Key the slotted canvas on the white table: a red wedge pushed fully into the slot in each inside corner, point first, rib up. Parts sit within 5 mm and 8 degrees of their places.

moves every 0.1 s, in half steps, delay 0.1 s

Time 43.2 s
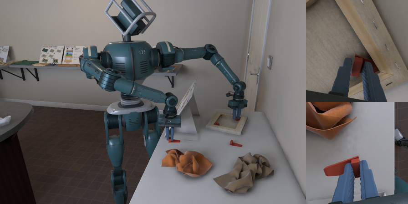C521 R515649512500600500401500516011e447565499 L628659588500600499597500526019e586556629

L500498500
L500488500
L500478500500500500540
L505480502500500500540
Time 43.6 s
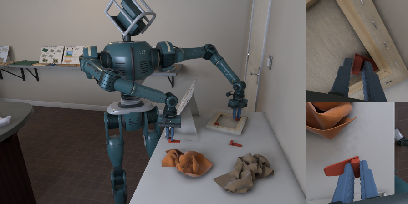C521 R515649512500600500401500516011e447565499 L628657588500600499597500526023e586556630

L512488505500500500540
L521494505500500500540
L526498507500500500540
L528500506500500500540
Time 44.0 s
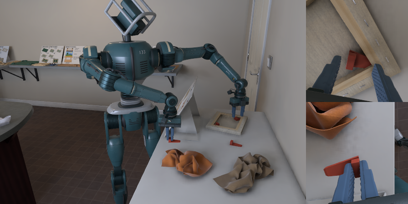C521 R515649512500600500401500516011e447565499 L632655589500600499597500526059e586556630

L529500508500500500540
L526500507500500500536
L523500506500500500531
L515500503
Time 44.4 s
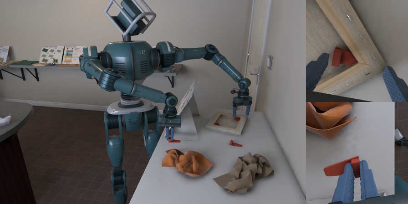C521 R515649512500600500401500516011e447565499 L637655591500600499597500526095e587557627

hold
hold
L498502501
L500514500
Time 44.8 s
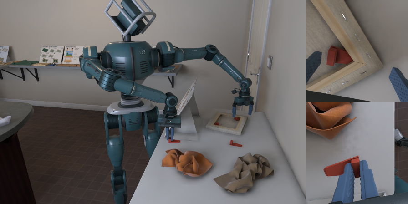C521 R515649512500600500401500516011e447565499 L638656591500600499597500526108e587557626

L501526502
L500526500
L501516502
L500508500
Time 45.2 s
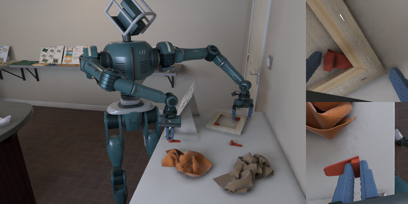C521 R515649512500600500401500516011e447565499 L638660591500600499597500526108e589557623

hold
hold
L500498500500500500474
hold
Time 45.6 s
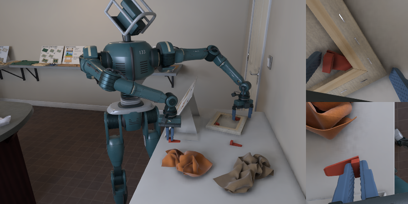C521 R515649512500600500401500516011e447565499 L638660591500600499597500526106e589558623

L500500500
hold
hold
hold
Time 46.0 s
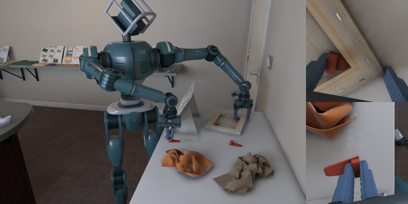C521 R515649512500600500401500516011e447565499 L638660591500600499597500526085e589558623

hold
hold
L500500500500500500510
L500500500500500500509
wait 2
R494492497 L500492500
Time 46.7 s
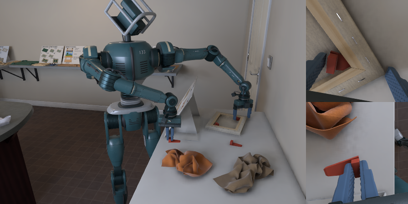C521 R515649512500600500401500516011e447565499 L638660591500600499597500526094e589558623

R484476486 L500480500
R465458471 L498462501
R442444453 L497446499
R424442440 L500444500
